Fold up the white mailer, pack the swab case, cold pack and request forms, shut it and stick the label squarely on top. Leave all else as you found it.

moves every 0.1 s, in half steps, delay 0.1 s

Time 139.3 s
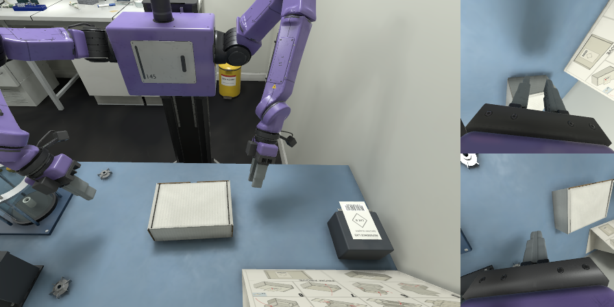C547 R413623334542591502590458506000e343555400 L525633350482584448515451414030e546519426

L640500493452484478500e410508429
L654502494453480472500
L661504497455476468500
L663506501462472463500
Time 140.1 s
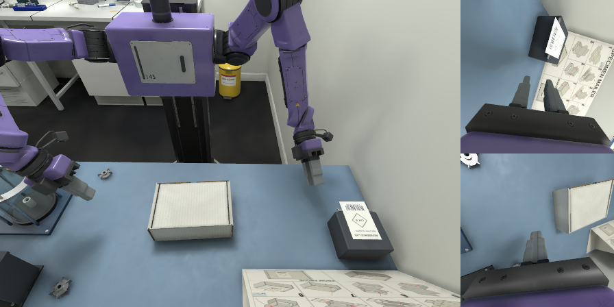C547 R413623334542591502590458505000e343555400 L573634351521554419507416446030e530526405

L644514511494472467500
L596508507
L548504504
hold
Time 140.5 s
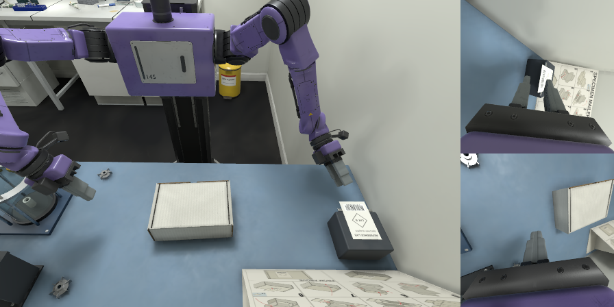C547 R413624333542591503590458505000e343555400 L595636352541546421499414450030e534535399

hold
L500502500500498500500
hold
hold
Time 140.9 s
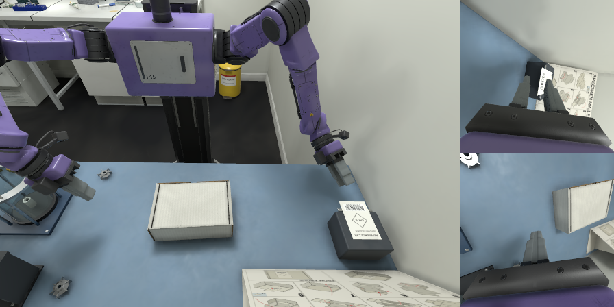C547 R413623334542591502590458505000e343555400 L595636352542545421499413450030e535536399

L494506465
L488510434
L488510414e490518485
L491506422
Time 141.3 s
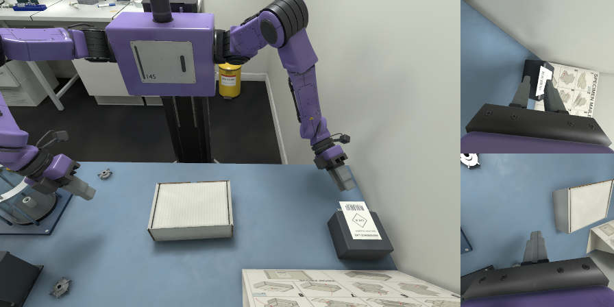C547 R413623334542591502590458506000e343555400 L594637346542545421499413450030e534537397

L498502449
hold
L499500494
hold
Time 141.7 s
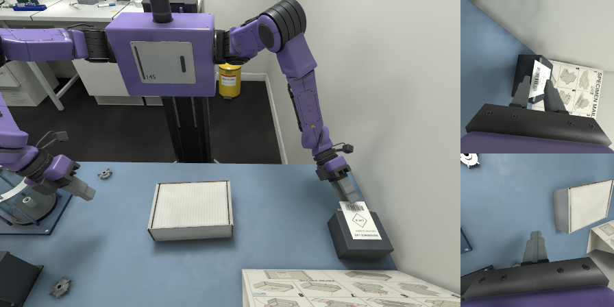C547 R413623334542591503590458506000e343555400 L594638338542545421500413450030e533539396

L498500500500502500470
L500500500
hold
L502506504502500500500
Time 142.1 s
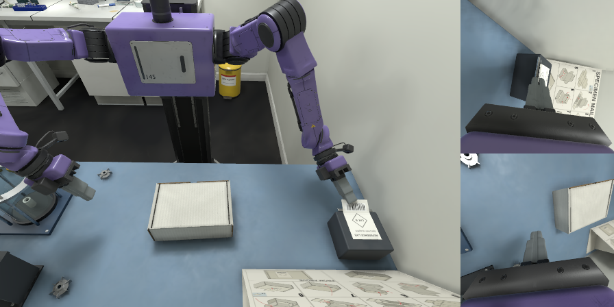C547 R413623334542591502590458506000e343555400 L594636337542544421499413451000e533539396

hold
hold
L501508506
L501498512
L501482522
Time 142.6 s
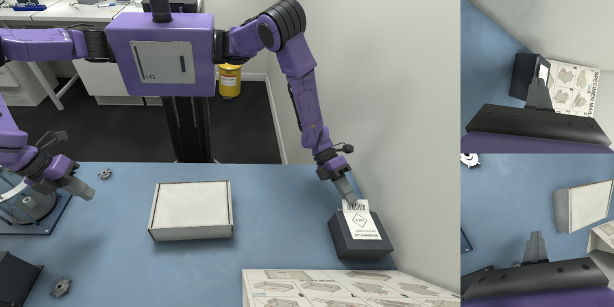C547 R412624334542591502590458505000e343555400 L594636337542543420499412452000e533539396

L501456538
L502428555
L500404552
L500404546
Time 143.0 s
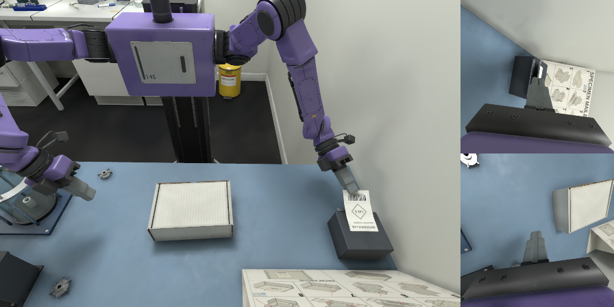C547 R413623334542591503590458506000e343555400 L594629343542545421499413450000e532533399

L500430530
hold
hold
hold
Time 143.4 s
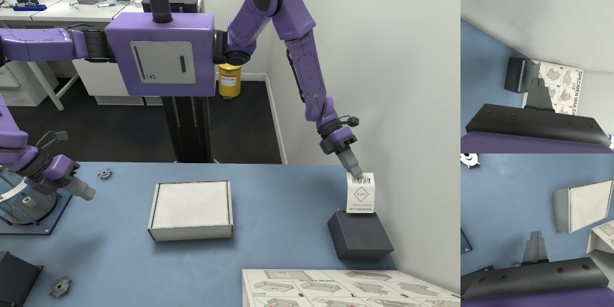C547 R413623334542591503590458506000e343555400 L594618348542545421499413450000e528523407

hold
hold
hold
L500500498e508498503
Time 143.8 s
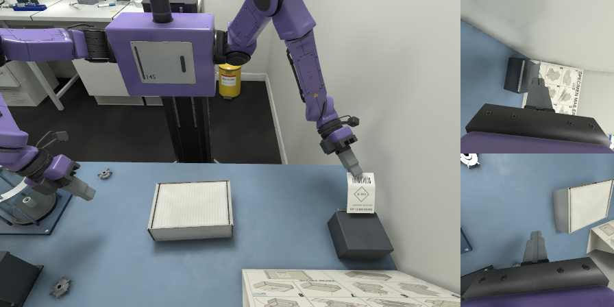C547 R413624334542591503590458506000e343555400 L594618348542545421499413450000e528523407

hold
hold
hold
L500500500
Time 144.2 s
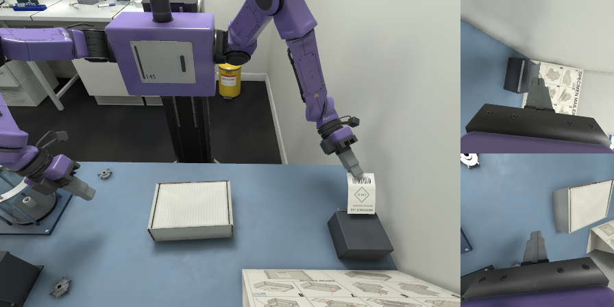C547 R413624334542591503590458505000e343555400 L594618348542545421499413450000e529523408

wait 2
L454500498
L408498497500498500500
L366498496
L353496496e377486499
